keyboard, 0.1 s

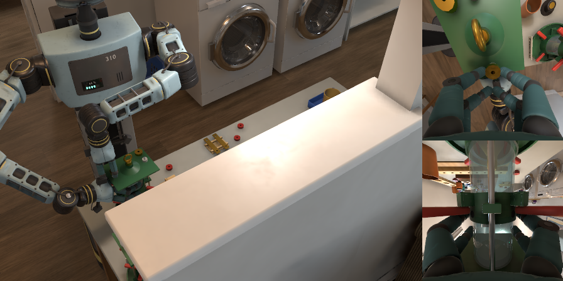R -280 1188 989, 79 27 55, -57 0 82, 70, tips 18 -42 131, 19 44 131, -19 39 131, -19 -39 131. L -337 1099 955, 0 100 0, 36 0 -93, 19, tips 19 18 131, 19 -17 131, -19 -7 128, -19 7 128. Base. Camera 1343, -1 71 70, 100 2 0

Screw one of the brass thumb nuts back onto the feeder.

R> x15 middle 0 0 1 L> w4 e12 x14 thumb 0 1 0 index 0 -2 0 middle 0 -2 0 ring 0 2 0
